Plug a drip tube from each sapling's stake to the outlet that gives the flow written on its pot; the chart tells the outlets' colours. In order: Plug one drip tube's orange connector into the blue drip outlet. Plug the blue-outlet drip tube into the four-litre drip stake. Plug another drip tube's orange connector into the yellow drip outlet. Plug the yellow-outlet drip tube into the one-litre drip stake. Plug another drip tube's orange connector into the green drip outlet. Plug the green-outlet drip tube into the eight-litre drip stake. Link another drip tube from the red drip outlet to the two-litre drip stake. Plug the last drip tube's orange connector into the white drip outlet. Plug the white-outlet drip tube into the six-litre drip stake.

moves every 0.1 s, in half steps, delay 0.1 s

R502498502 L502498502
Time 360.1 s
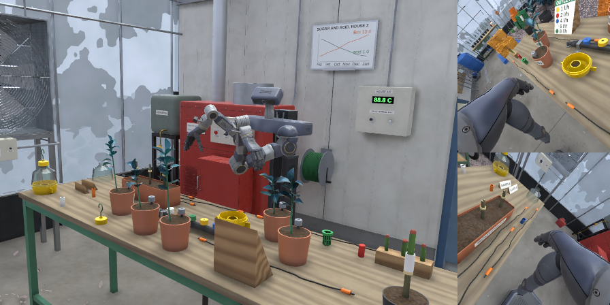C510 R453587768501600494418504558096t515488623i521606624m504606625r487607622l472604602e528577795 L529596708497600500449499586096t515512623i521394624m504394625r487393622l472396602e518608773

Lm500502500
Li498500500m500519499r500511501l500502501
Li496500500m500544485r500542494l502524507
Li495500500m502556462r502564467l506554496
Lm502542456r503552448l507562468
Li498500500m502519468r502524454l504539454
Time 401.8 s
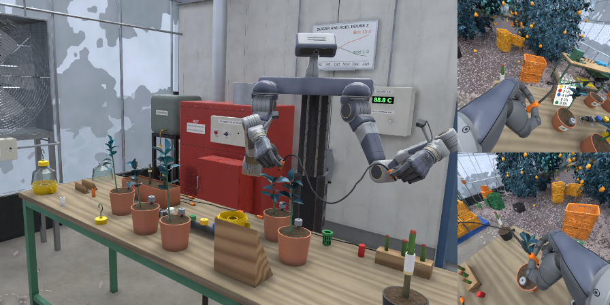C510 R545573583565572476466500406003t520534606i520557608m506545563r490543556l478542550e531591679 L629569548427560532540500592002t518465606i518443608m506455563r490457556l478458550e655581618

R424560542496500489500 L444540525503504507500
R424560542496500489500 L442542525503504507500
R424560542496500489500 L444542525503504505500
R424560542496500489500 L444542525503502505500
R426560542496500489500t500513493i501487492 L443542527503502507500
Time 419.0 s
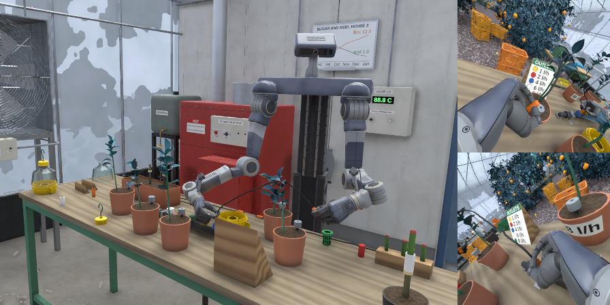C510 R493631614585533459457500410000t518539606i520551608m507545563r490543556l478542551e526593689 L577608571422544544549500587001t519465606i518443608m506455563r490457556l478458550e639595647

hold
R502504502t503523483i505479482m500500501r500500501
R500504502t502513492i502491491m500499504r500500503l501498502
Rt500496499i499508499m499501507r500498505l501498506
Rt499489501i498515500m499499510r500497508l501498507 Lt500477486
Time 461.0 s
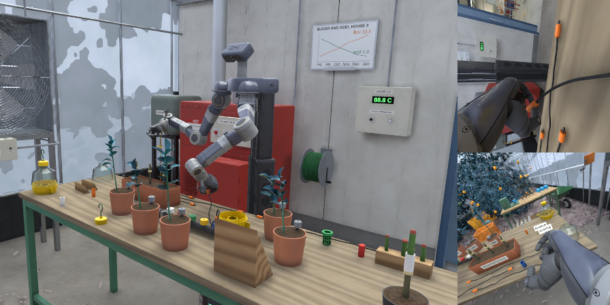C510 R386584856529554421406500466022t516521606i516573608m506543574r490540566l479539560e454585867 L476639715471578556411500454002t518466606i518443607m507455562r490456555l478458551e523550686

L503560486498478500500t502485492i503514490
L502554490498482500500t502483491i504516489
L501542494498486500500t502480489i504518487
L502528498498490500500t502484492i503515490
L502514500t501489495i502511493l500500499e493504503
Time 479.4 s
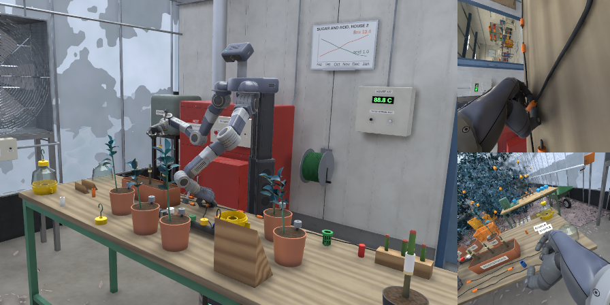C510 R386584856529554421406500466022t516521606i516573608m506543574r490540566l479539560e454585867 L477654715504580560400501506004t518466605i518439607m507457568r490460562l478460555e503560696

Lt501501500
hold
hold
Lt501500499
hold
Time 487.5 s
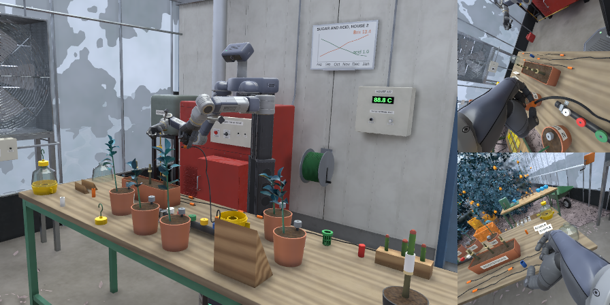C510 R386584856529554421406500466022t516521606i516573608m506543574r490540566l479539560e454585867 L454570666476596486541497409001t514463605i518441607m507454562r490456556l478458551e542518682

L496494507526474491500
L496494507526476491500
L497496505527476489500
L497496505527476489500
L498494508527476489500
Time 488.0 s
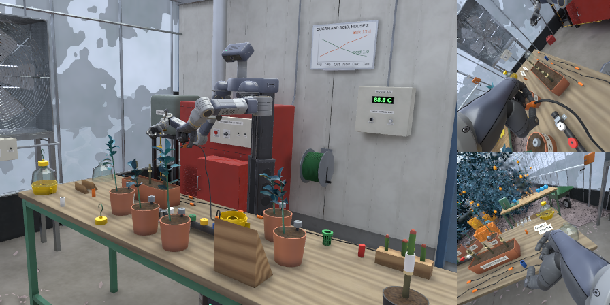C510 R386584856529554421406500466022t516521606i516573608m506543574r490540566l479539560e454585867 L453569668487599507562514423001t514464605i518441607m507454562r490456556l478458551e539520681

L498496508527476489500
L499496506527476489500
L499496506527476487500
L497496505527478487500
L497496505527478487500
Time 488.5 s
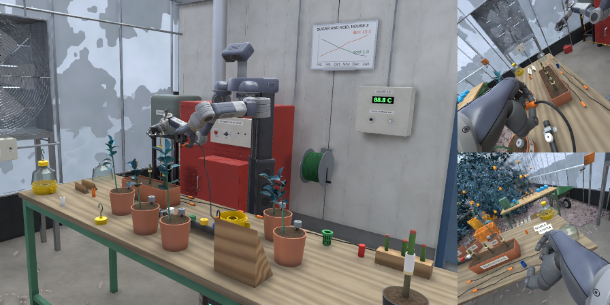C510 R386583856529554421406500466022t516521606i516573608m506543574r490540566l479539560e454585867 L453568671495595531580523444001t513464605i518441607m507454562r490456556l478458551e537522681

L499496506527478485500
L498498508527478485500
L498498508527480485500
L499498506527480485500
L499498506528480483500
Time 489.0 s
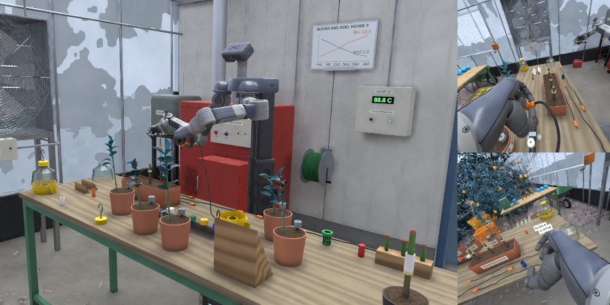C510 R386584856529554421406500466022t516521606i516573608m506543574r490540566l479539560e454585867 L452568673499584554592522468001t513464605i518441607m507454562r490456556l478458551e535524681

L498498508528482483500
L499498506528482483500
L499498506528482483500
L499498506528482483500
L498498508528482483500
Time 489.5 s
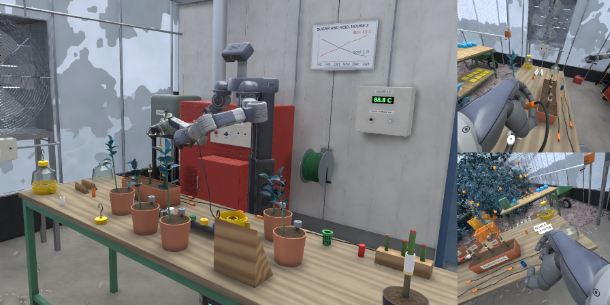C510 R386584856529554421406500466022t516521606i516573608m506543574r490540566l479539560e454585867 L451567675500566575599511490001t513464605i518441607m507454562r490456556l478458551e534527681

L500498508526486485500
L501498506521488486500
L501498504516490489500
L501500504512494492500
hold
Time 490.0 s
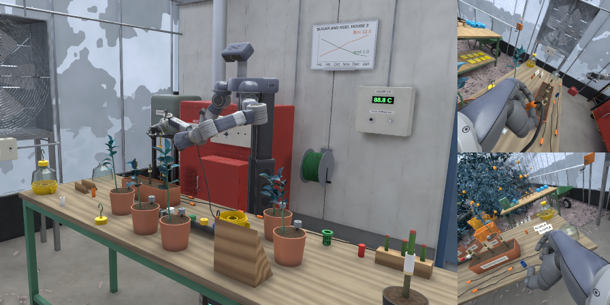C510 R386584856529554421406500466022t516521606i516573608m506543574r490540566l479539560e454585867 L451566676499551586600500501001t513464605i518441607m507454562r490456556l478458551e534529681

hold
L502498502500500500500
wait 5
B500503500
B500510500
B501521500
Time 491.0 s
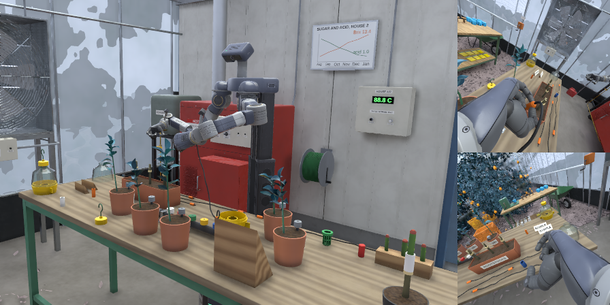C510 R386584856529554421406500466022t516521606i516573608m506543574r490540566l479539560e455585866 L451566676499550586600499501001t513463605i518441607m507454562r490456556l478458551e534529679

B501532500
B502541500
B502548500
B502554500
B502558500
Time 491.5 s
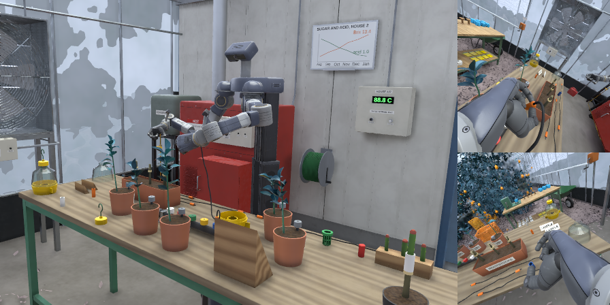C510 R393584835529554421406500466022t516521606i516573608m506543574r490540566l479539560e462585843 L457566655499550586600499501001t513463605i518441607m507454562r490456556l478458551e541529657

B502559500
B502557500
B502555500
B502550500
B502544500
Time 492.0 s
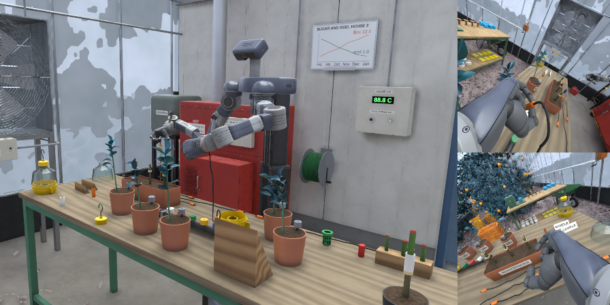C510 R403583805529554421406500466022t516521606i516573608m506543574r490540566l479539560e472585814 L467566625499550586600499501001t513464605i518441607m507454562r490456556l478458551e551529628

B501535500
B501526500
L500494510 B501515500
B499507501
B494509504
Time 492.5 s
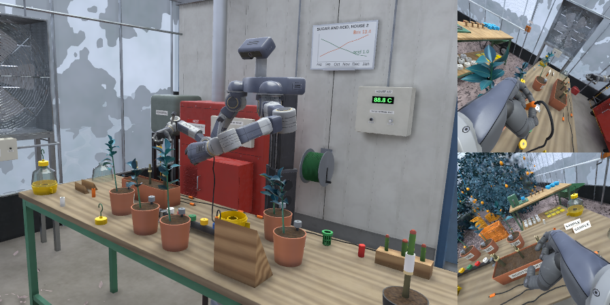C510 R408583790529554421406500466022t516521606i516573608m506543574r490540566l479539560e475585802 L472566610499550587600499501001t513464605i518441607m507454562r490456556l478458551e556529616

B486521509
B478534514
B472543518
B470546519
B472543518
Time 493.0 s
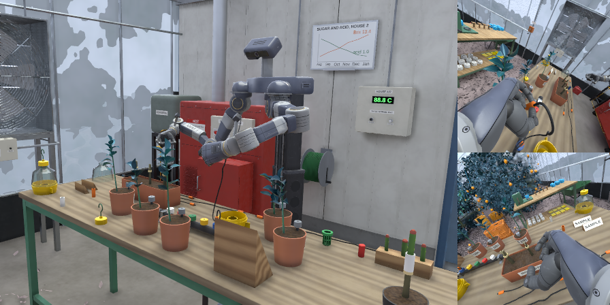C510 R421584773533554422408500461022t516521606i516573608m506543574r490540566l479539560e491586785 L494566596495550586600499506001t513464605i518441607m507454562r490456556l478458551e581529604

B478534515
B485523510
B494509505
hold
hold
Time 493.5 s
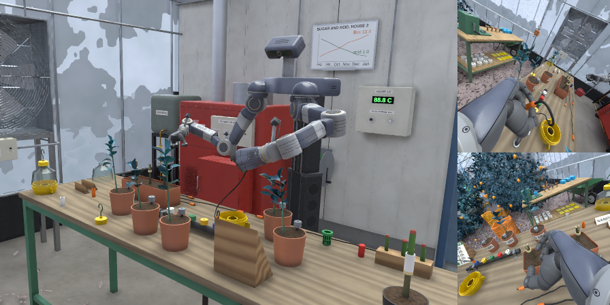C510 R433583758536554424409500458022t516521606i516573608m506543574r490540566l479539560e499585776 L514566584491550586599500510001t513464605i518441607m507454562r490456556l478458551e595529597

Lt502491496
hold
hold
hold
hold
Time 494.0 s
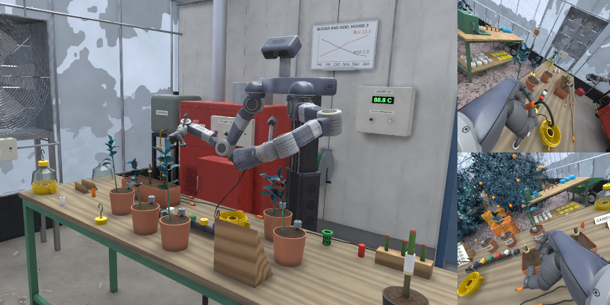C510 R433583758536554424409500458022t516521606i516573608m506543574r490540566l479539560e499585775 L513566584491550586599499510001t513463605i518441607m507454562r490456556l478458551e595529597

hold
hold
hold
hold
hold
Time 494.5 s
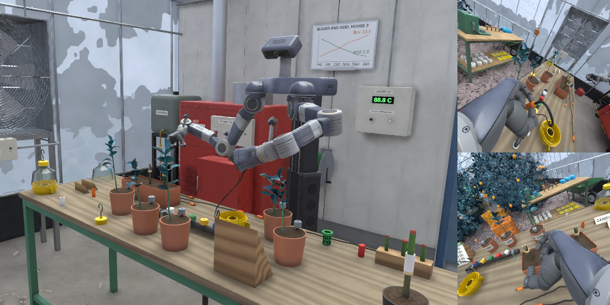C510 R432584758536554424409500458022t516521606i516573608m506543574r490540566l479539560e499585775 L512566585492550586599499510001t513463605i518441607m507454562r490456556l478458551e595529597

hold
hold
B500500501
B501499507
B502495521
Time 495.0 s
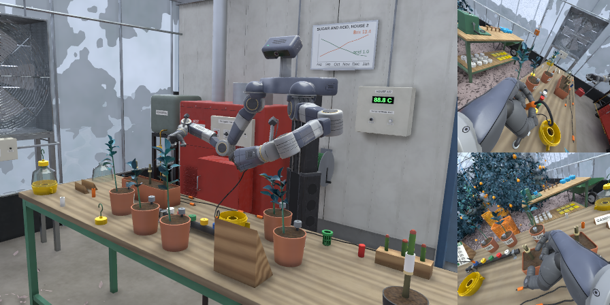C510 R432584757536554424410500457022t516521606i516573608m506543574r490540566l479539560e499585775 L513566584491550586599499511001t513463605i518441607m507454562r490456556l478458551e596529597

B503492537
B505489550
B506487559
B507485566
Lt503491496i502511494 B508485569
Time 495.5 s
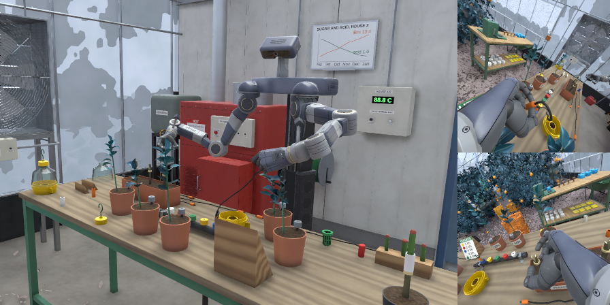C510 R423584732551554433420500440022t516521606i516573608m506543574r490540566l479539560e485585763 L537566579474550582595499530001t513463605i518441607m507454562r490456556l478458551e615529607

B508485568
B506486562
Lt504488494i503513492 B505489552
Lt503489494i502512493 B504492540
Lt504487493i503514492 B503495526
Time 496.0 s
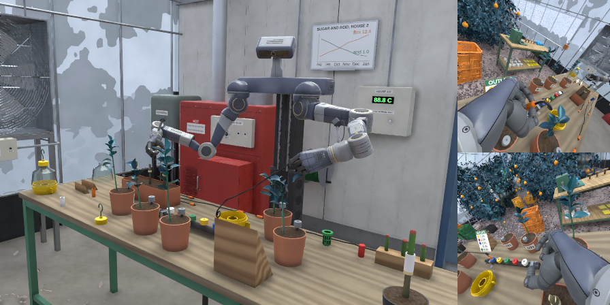C510 R419584703564554445435500424022t516521606i516573608m506543574r490540566l479539560e474585746 L564566578457550575586499550001t513463605i518441607m507454562r490456556l478458551e634529623

Lt503490495i502511494 B501497511
Lt503491496i502510494
hold
hold
hold
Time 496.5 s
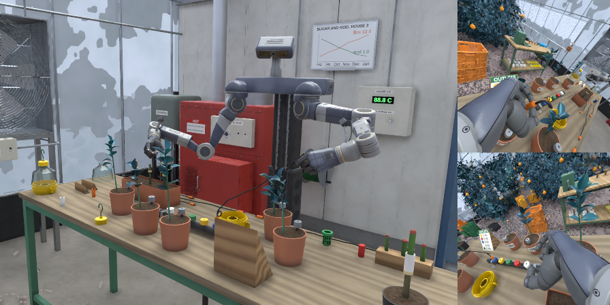C510 R419584701565554447436500423022t516521606i516573608m506543574r490540566l479539560e473585745 L566566578456550574586499552001t514464605i518441607m507454562r490456556l478458551e636529625

hold
R515504489 L502506500500498500500
R529508475500498500500 L506516499500494500500
R544512464500496500500 L511524498500490502500
R554514456500496500500 L511528498502488502500
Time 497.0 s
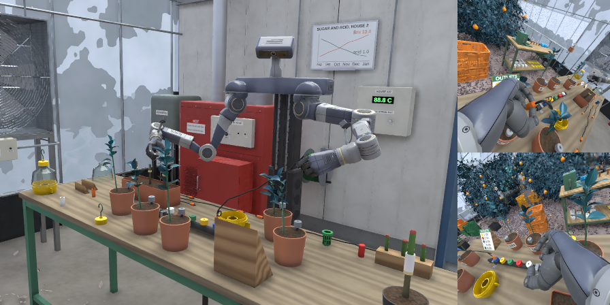C510 R425585695566554448437501422022t516521606i516573608m506543574r490540566l479539560e477588744 L567569577452550572583500555001t514464605i518441607m507454562r490456556l478458551e637531626

R564518446500494500500 L511534496502486500500
R570520439500492500500 L513538495500482500500
R572520437498492500500 L513540495500480502500
R572522437498492500500 L513540496502478502500
R572522437500492500500 L513540496502478502500
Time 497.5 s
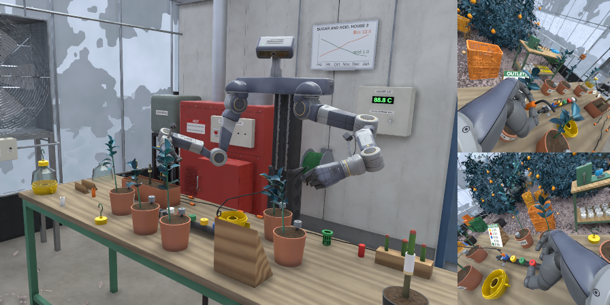C510 R444591678569554452443500418022t516521606i516573608m506543574r490540566l479539560e491593743 L570580575440548563572500569001t514464605i518441607m507454562r490456556l478458551e641537631

R572522437500492500500 L513540496500478502500
R570522437500492500500 L511540498500478502500
R570522437500492500500 L511538498502478502500
R572522437498494500500 L511538496502478502500
R572520437498494500500 L511540496502478500500
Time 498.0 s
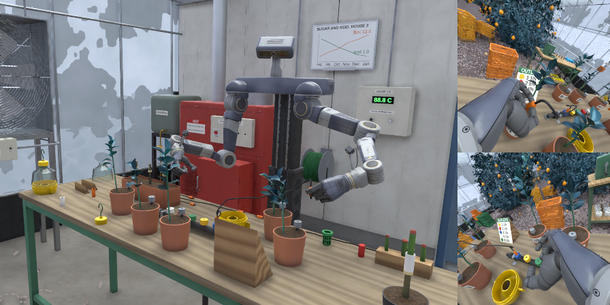C510 R464597659573554458450500414022t516521606i516573608m506543574r490540566l479539560e500595744 L573592572426546550556501583001t514464605i518441607m507454562r490456556l478458551e646545638

R572520437500492500500 L511540496502478500500
R570520437500492500500 L511538496500480502500
R567522440500494500500 L511536498500482502500
R562518443500494500500 L509534498500482502500
R555516452 L509530498500486500500
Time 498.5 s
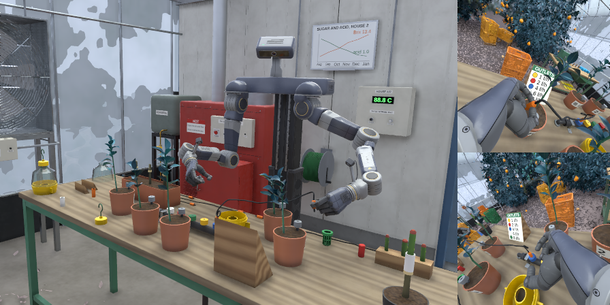C510 R483603642576554464456501410022t516521606i516573608m506543574r490540566l479539560e502595743 L575603570418544535540500592001t514464605i518441607m507454562r490456556l478458551e647553645

R544512462498498502500 L506524499502490500500
R534510474498498500500 L506518501502492500500
R524506482500498500500 L504512501
R512502492 L502504500498498500500
hold
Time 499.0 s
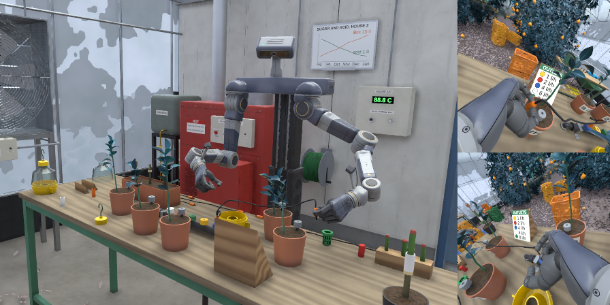C510 R492606634576555465458500409022t516521606i516573608m506543574r490540566l479539560e502595741 L577607569415544531534500594001t514464605i518441607m507454562r490456556l478458551e646556646

hold
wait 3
R497500504 L499496504
hold
R497498504
hold
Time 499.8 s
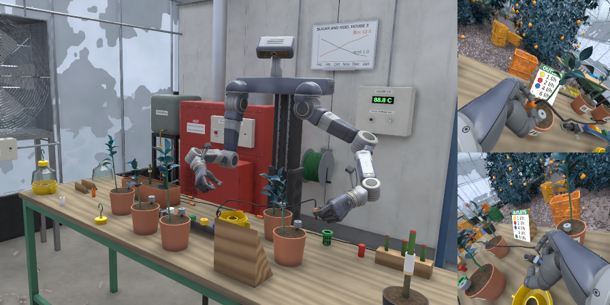C510 R491606634576555465458500409022t516521606i516573608m506543574r490540566l479539560e502595741 L576607569415544530534500594001t514464605i518441607m507454562r490456556l478458551e646556647

R499498504
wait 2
L491498506504500501500
L475498511508500502500
L462500517514500503500
L453502519518498504500
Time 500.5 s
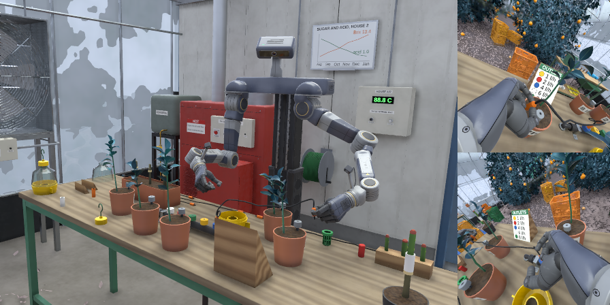C510 R491606634576555465458500409022t516521606i516573608m506543574r490540566l479539560e502595741 L573607570415542532534496594001t514464605i518441607m507454562r490456556l478458551e646555646

L455504520520498504500
L462506517520500504500
L473504511516500503500
L484504509514498501500
L488506508510498500500
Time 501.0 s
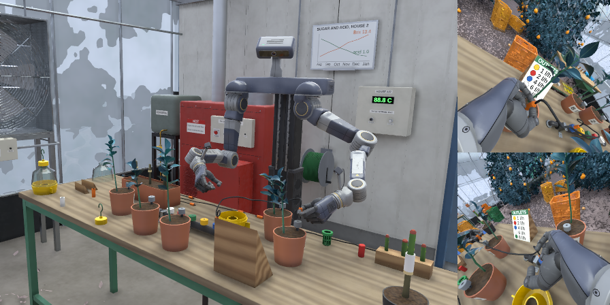C510 R491606634576555465458500409022t516521606i516573608m506543574r490540566l479539560e502595741 L563609574414533538533481592001t514464605i518441607m507454562r490456556l478458551e644555643

L493506507504500501500
Lt501490495
L500500502
hold
hold
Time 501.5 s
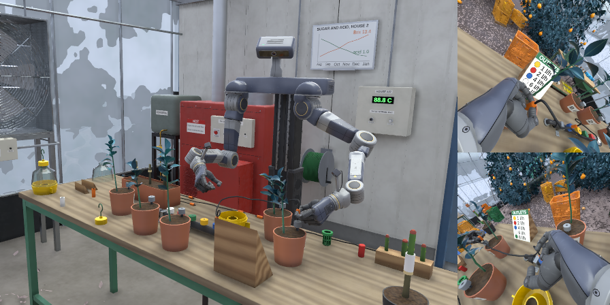C510 R491606634576555465458500409022t516521606i516573608m506543574r490540566l479539560e502595741 L562610575413531539533478592001t513463605i518441607m507454562r490456556l478458551e644555643

hold
L499498504505500497500
L499500504511500496500
L499506504
L500510502502500498500
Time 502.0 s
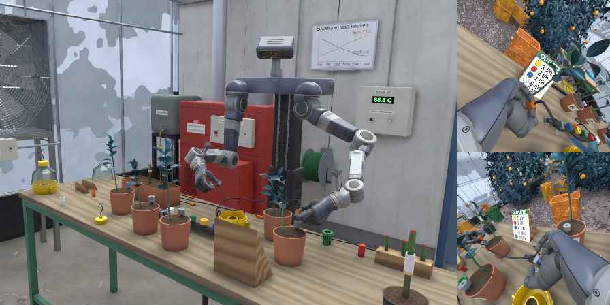C510 R491606634576555465458500409022t516521606i516573608m506543574r490540566l479539560e502595741 L562610575414531540533473591001t512463604i518441607m507454562r490456556l478458551e643554641

L500512502
L502512502
L502510502t503488494i502512493
Lt504485492i503514491
Lt504483490i503516489
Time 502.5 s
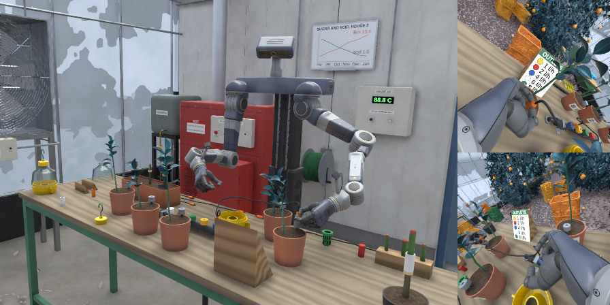C510 R491606634576555465458500409022t516521606i516573608m506543574r490540566l479539560e502595741 L562612575414531540533473591001t513463604i518441607m507454562r490456556l478458551e642555641

Lt504481489i504518488
L501504504t505479487i504520486
Lt504479487i503521486
Lt505479487
hold
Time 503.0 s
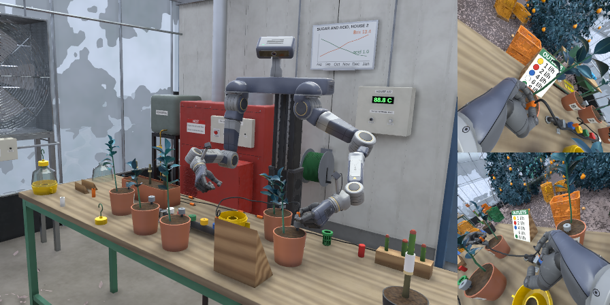C510 R491606634576555465458500409022t516521606i516573608m506543574r490540566l479539560e502595741 L562613575414531540533473591000t514462603i519442606m507454562r490456556l478458551e642555641

L501506504
L499514504
L497524505
L497530505
L497534505t506479487
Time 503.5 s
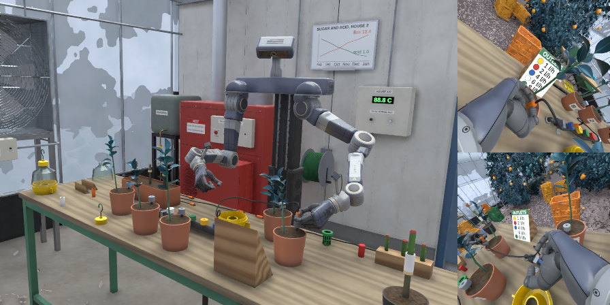C510 R491606635576555465458500409022t516521606i516573608m506543574r490540566l479539560e502595741 L562614575414531540532473591000t515463603i519442606m507454562r490456556l478458551e641556641

L497528505
L499518506
L501504504
L504494503
hold
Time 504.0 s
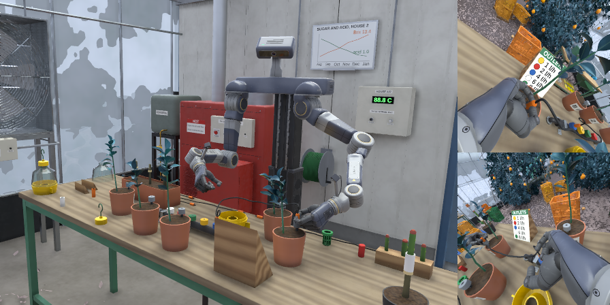C510 R491606634576555465458500409022t516521606i516573608m506543574r490540566l479539560e502595741 L561614575414532540533473591000t515463603i520442607m507454562r490456556l478458551e642556641

L501496504
hold
hold
L499498504t504486493i502514492
L498498502t501498499i500503499
Lt500501500i500499500
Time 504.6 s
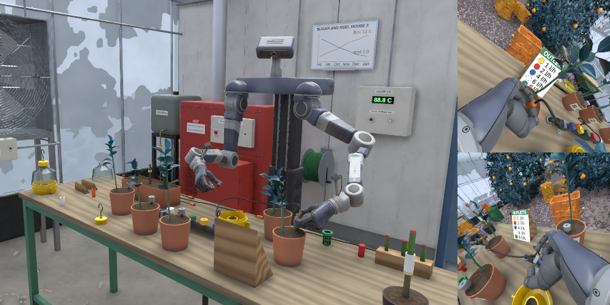C510 R491606634576555465458500409022t516521606i516573608m506543574r490540566l479539560e502595741 L562614574414531540532473591000t514463604i519441607m507454562r490456556l478458551e642556641

L497498504t500503501i500498500
Lt500504500i500497499
L498498502t501506501i500495499m500501502r500501501l500501501
L504496499t502508501i499493500m500502506r500502505
L515492497t503505502i499496501m500502507r500501504l500501504
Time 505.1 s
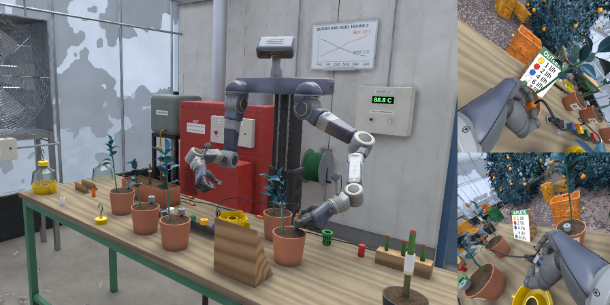C510 R491606634576555465458500409022t516521606i516573608m506543574r490540566l479539560e502595741 L562614574414531540533472590010t515470605i519435607m507455565r490458557l478459551e641556640

L526486493m500501507r500502507l501501503
L529484489m499500506l501501506
L520488494i499500500r500501504
Lm500500503r500500502l500501504
Lr500500502l500500502
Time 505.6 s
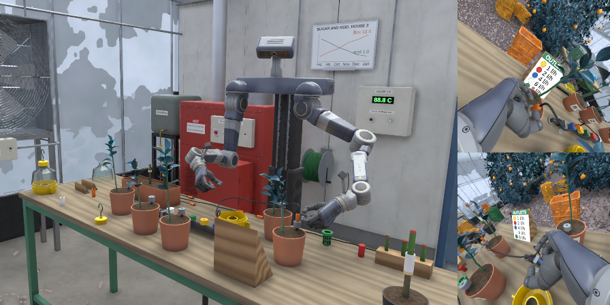C510 R491606634576555465458500409022t516521606i516573608m506543574r490540566l479539560e502595741 L567611572414531540533473590013t517473606i517433608m506457574r490459565l478461558e642554640

hold
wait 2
L499496504493500503500
L499494504487500504500
L497492505483500505500
L494492507480500506500
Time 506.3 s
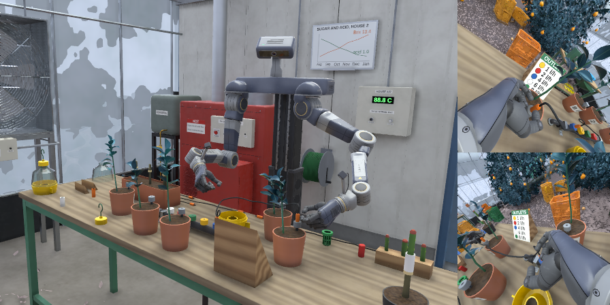C510 R491606634576555465458500409022t516521606i516573608m506543574r490540566l479539560e502595741 L567611572413532538533479592013t517473606i517433608m507457574r490459566l478461559e643556642

L492494509480500508500
L491492506478500508500
L488494508482500507500
L488496508487500505500
L488498508
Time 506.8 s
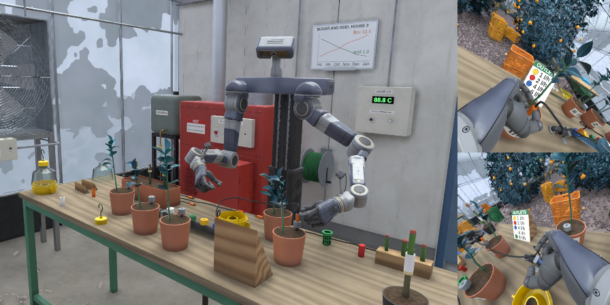C510 R491606634576555465458500409022t516521606i516573608m506543574r490540566l479539560e502595741 L564610573411533533534498594013t517473606i517433608m507457574r490459566l478461559e642562647

L488498508
L493498507
hold
hold
Lt500495500i500505500
hold
